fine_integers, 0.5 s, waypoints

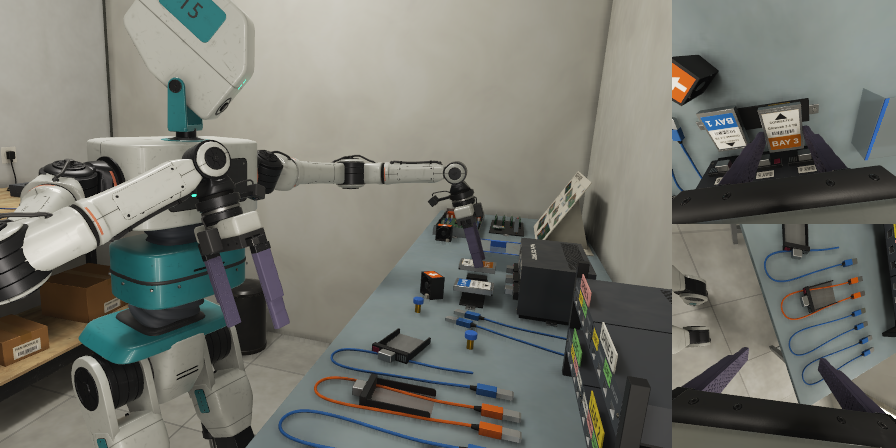R 417 -138 150, 33 9 -94, 94 -16 31, 128. L 471 693 79, 32 10 -94, -30 95 0, 69. Base. Camera 968 -674 478, -58 78 -22, 80 60 4
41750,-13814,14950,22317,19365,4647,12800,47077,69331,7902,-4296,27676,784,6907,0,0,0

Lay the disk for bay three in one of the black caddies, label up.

41725,-13849,14954,22388,19354,4756,12800,47755,61960,11605,-779,27891,164,5908,-1,-2,0
